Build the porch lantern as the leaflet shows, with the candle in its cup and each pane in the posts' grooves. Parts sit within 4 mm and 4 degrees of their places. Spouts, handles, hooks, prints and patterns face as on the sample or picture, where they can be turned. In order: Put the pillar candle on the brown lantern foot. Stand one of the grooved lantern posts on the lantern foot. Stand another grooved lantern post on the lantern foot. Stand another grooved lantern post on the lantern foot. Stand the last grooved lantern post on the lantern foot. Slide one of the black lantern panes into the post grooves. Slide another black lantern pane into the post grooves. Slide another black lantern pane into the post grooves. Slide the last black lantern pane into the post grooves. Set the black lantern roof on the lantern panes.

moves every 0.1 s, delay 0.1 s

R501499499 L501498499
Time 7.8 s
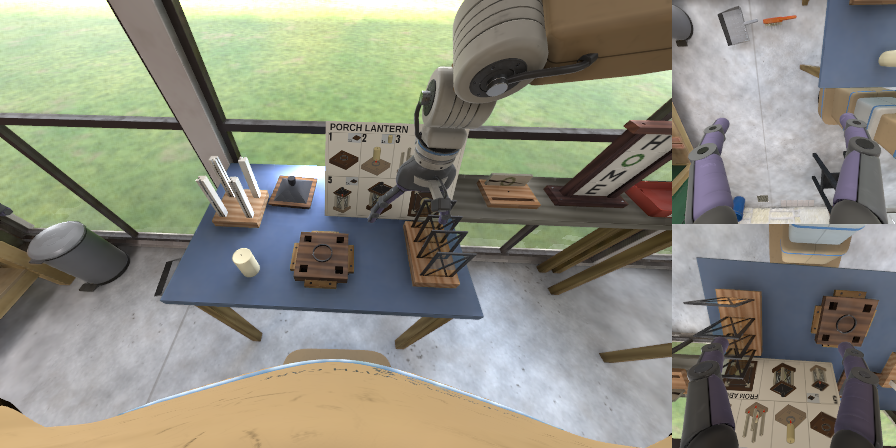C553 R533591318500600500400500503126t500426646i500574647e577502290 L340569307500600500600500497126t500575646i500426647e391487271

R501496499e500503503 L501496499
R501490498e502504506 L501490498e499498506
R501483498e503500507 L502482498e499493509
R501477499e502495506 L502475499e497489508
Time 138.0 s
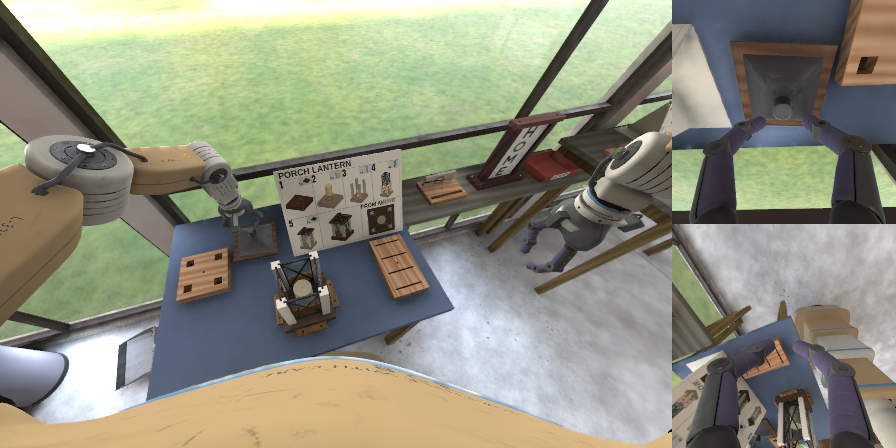C553 R597605303500600500485500401020t500481645i500518646e626517262 L422652358495598517404500472042t500530646i500471647e412552301

L500513499t500495500i500505500
L499511498
L499507498t500495500i500505500
L499503498t500495500i500505500
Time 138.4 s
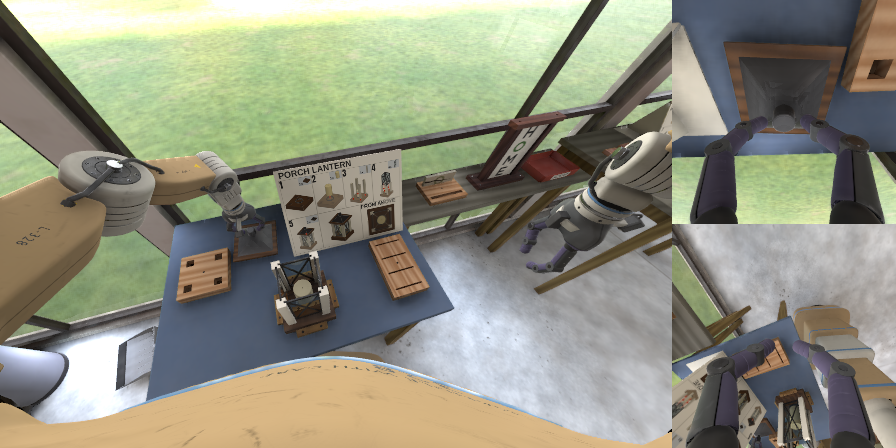C553 R597605303500600500485500401020t500481645i500518646e626516261 L422658358495599516404500472036t500526646i500474647e415557301

L500500498t500495500i500505500
Lt500495500i500505500
Lt500495500i500505500
Lt500499500i500502500
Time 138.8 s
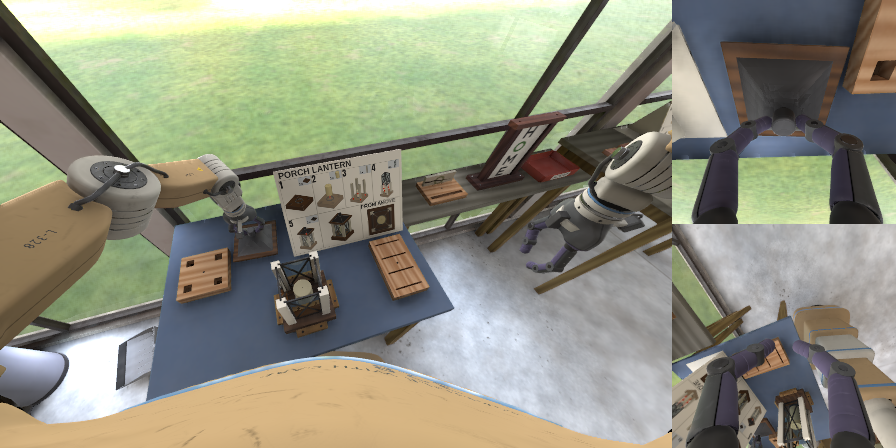C553 R597605303500600500485500401020t500481645i500518646e626516262 L422659358495598517404500472025t500521646i500479647e416558300

Lt500490496i500516494
L499497498t500480491i500529486
L499490498t500473487i500538479
L499479497
L499465497
L500453495
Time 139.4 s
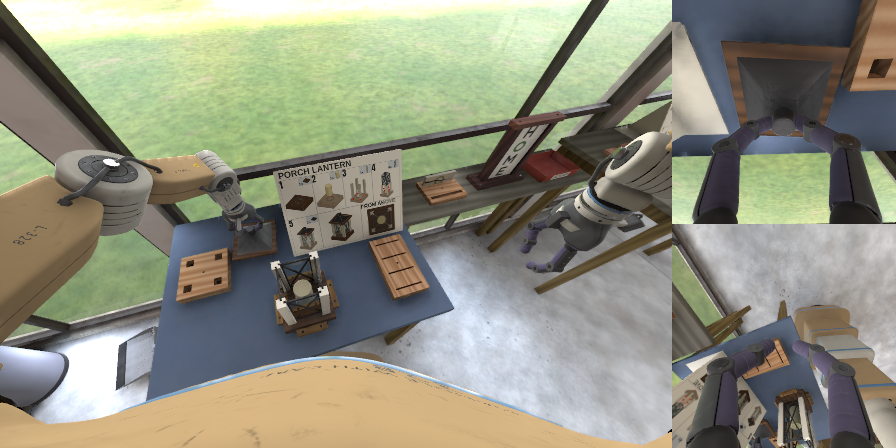C553 R597605303500600500485500401020t500481645i500518646e626516261 L422654357495598517404500472021t500519646i500481646e411552301

L501446493500499500500
L503443490
L505443486499499500500
L507446482499499500500
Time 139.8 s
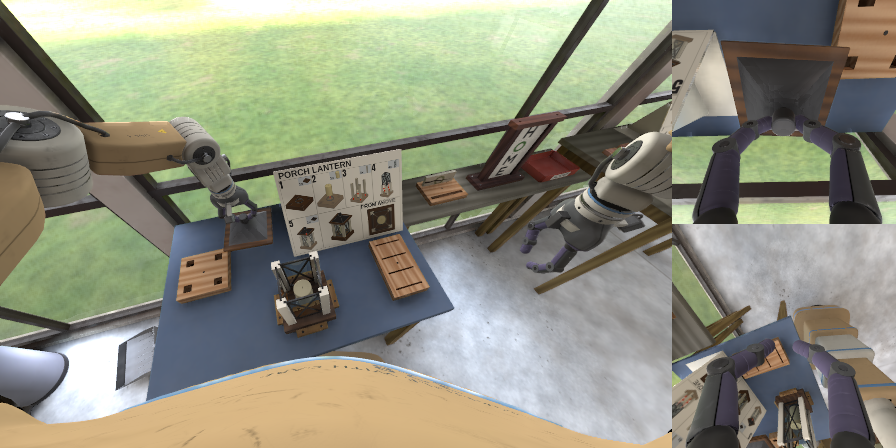C553 R597605303500600500485500401020t500481645i500518646e626517261 L423635355495598518404500471021t500518646i500481646e404539301

L509449476499498500500
L512453469e489470492
L515462463499499500500e493470492
L518469456499499500500e496470492
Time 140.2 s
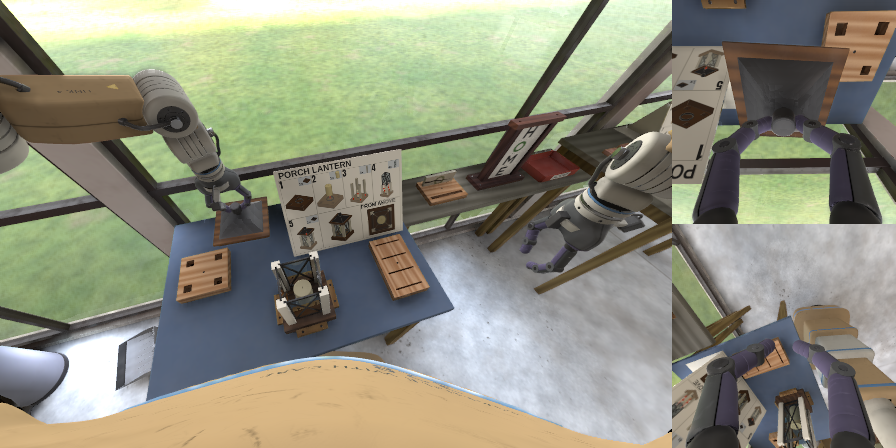C553 R597605303500600500485500401020t500481645i500518646e626516261 L427615346495598517405500469021t500518646i500481646e397526297

L520480452499498500500e500473493
L522488449e505481496
L525494448e512482499
L527497449499499500500e521484503
